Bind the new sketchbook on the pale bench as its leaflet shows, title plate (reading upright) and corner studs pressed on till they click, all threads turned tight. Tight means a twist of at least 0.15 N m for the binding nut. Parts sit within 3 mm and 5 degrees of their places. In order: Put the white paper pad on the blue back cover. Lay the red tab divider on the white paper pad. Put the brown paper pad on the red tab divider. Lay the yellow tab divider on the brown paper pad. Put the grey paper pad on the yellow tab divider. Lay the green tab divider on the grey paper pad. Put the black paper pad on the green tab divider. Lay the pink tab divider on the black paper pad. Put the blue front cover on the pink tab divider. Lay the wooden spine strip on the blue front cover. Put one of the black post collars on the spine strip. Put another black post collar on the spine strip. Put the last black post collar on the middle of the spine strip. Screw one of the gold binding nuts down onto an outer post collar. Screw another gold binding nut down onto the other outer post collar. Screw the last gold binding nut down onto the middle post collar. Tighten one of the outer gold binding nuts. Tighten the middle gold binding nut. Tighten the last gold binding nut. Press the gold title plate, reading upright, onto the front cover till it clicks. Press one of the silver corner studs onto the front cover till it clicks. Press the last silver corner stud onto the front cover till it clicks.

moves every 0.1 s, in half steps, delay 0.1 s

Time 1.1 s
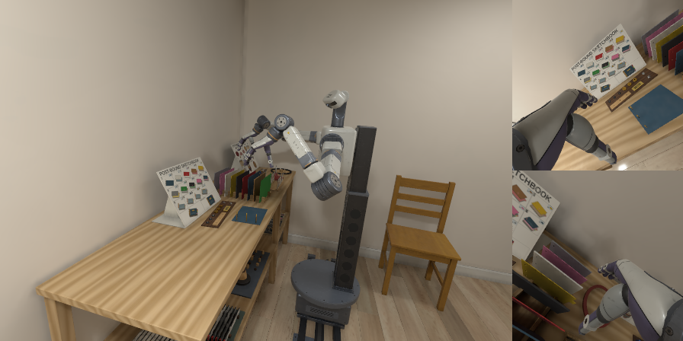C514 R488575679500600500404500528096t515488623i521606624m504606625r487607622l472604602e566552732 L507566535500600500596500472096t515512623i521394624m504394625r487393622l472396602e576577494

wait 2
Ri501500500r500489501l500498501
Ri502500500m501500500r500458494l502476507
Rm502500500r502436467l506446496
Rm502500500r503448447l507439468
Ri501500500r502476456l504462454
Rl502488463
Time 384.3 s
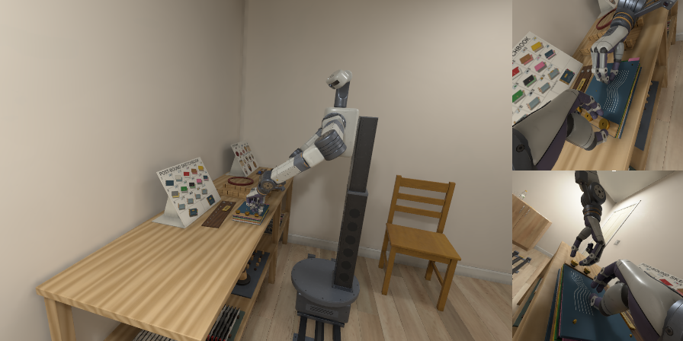C514 R507637582467574442463433435009t516538622i524561625m507561625r490540566l479539559e578583681 L508632551500600500556500417025t516473624i523434625m506432625r490460566l479461559e574535494

Rt496466503 L496520499t499500500i501500500m500500501r500500501l500500501
L496514499t500494499i500503500m500503500r500500499l500500499
Lt502482495i499508498m499508497r500499498l500500498
Lt504469487i498515495m499515493r500500497l501500497
Rt496465503 L496504501t504467485i498516494m499513493r500500497
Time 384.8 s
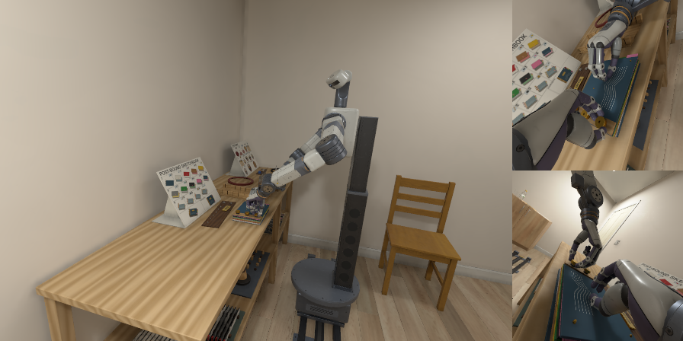C514 R507637582467574442463433435009t516537622i524561625m507561625r490540566l479539559e578583681 L508635550500600500556500417017t515469623i523437625m506438624r490459564l478461557e575539495

Lt505466484i497518493m500513494r500500497l501499498
Lt505467485m500513495r500500497l500500498
Lr500500497l500500498
Lr500500497l500500498
Ll500499498
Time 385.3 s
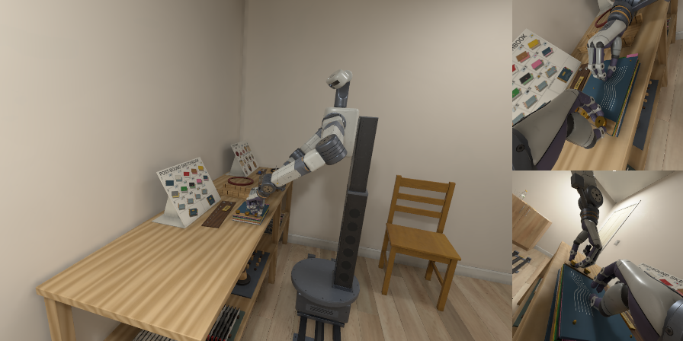C514 R507637582467574442463433435009t516537622i524561625m507561625r490540566l479539559e578583681 L508635550500600500556500417015t514468623i523437624m506439623r490460560l479460554e575539495

hold
Rt496465503 L496504501500506500500t505466484r500499498l500499498
L496504501500516500500
L496504501500526500500
L496504503502530500500r499499499l500499499
L496504503502530498500
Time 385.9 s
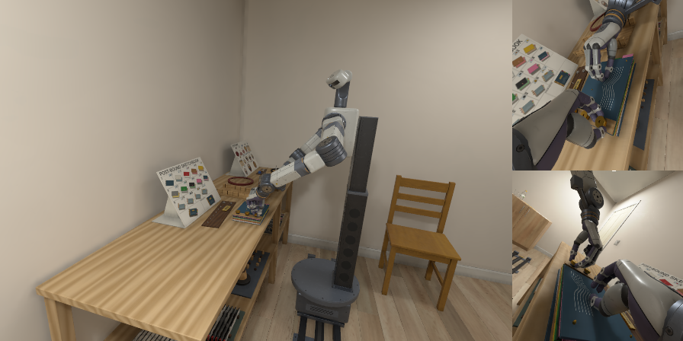C514 R507637582467574442463433435010t516537622i524561625m507561625r490540566l479539559e578583681 L508635550500600500548500412015t515468623i523437624m506439623r490459557l478459551e576542495

L496504503500530498500
L496504501500530498500
R495530507 L496504501500530500500
R495528507t496464503 L498504500502530500500
L498504500502530500500t502466484i498519493m499510495r500499500
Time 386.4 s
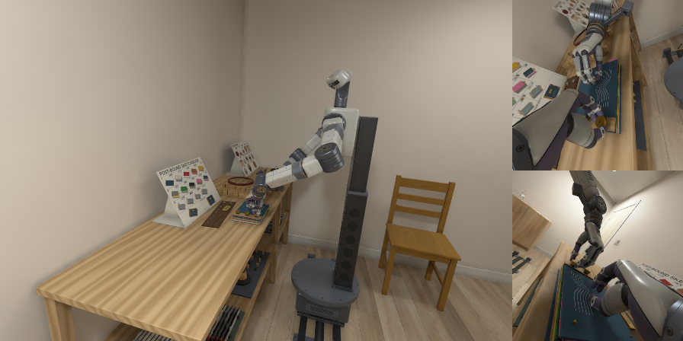C514 R507637582467574442463433435010t516537622i524561625m507561625r490540566l479539559e578583681 L508635550500600500525500403014t517468623i522437624m506440623r490458556l478458551e575548498

L498504502500530498500
L498504502500530498500
L498504500500530498500
L498504500500530500500
L496504501500524500500
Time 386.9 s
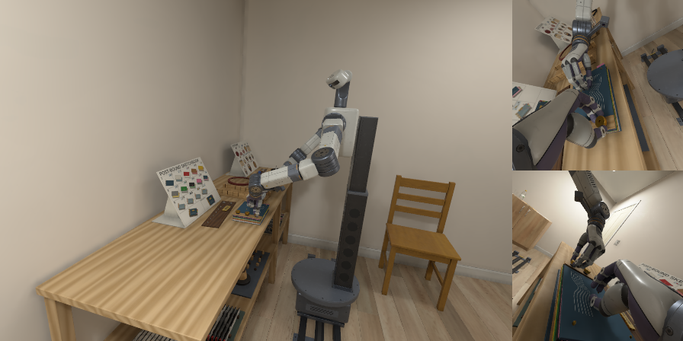C514 R507636582467574442463433435010t516536623i524561625m507561625r490540566l479539559e578583682 L508635550500600500500500400014t517468623i523436625m505440623r490457556l478458550e573553501

Lt499467484
hold
L498504502
Rt496464502
Lt497468485m501510496
hold
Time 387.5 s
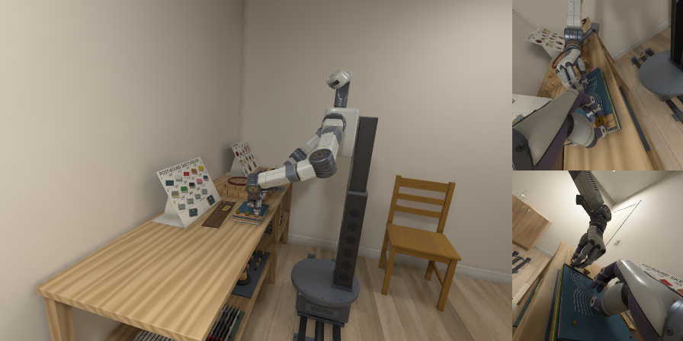C514 R507636582467574442463433435010t516536623i524561625m507561625r490540566l479539559e578583682 L508635550500600500490500401013t518467623i523436625m505440623r490457556l478458550e571555502

Lt497475490i499515495m501507497
Lt499491498i500505499m500503499
Lt500501500i499499500m499499500
Rt496466503 Lt500503500i499496500m499497500
hold
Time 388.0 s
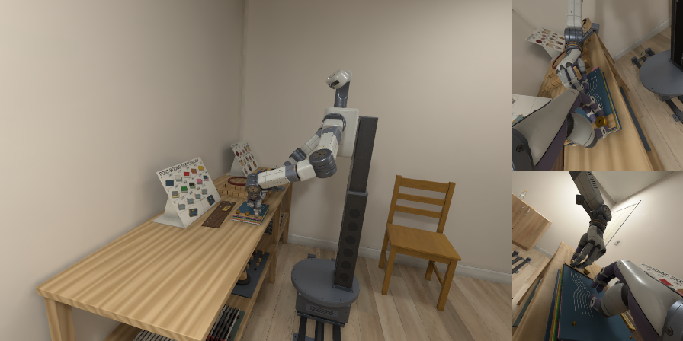C514 R507636582467574442463433435011t516536622i524561625m507561625r490540566l479539559e578583681 L508635550500600500489500401017t518470624i523436625m504440624r490457556l478458550e571555502

Li500498500
Rt496466503 Li500501500
Rt496467503 Lt500499499
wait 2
Rt496468503 L496504499500452498500e519466477
L496502499500408500500t501498500
